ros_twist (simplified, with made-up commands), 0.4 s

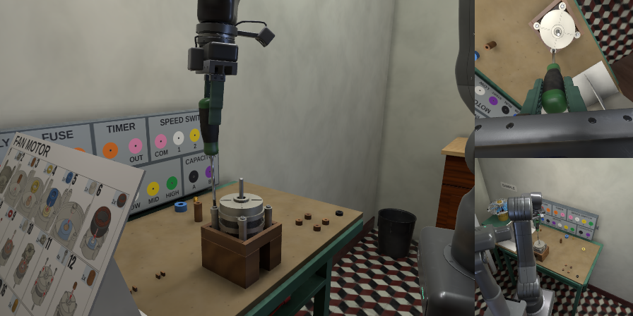R 534 93 311, 6 6 -100, -68 73 0, 29. Base. Camera 243 608 381, 41 -88 -24, -91 -42 -1

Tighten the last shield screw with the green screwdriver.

twist: {linear: {x: -0.001, y: 0.000, z: -0.003}, angular: {x: 0.00, y: 0.01, z: -2.18}}
gripper: {position: 0.019}
cmd_vel: {linear: {x: 0.000, y: 0.000}, angular: {z: 0.000}}
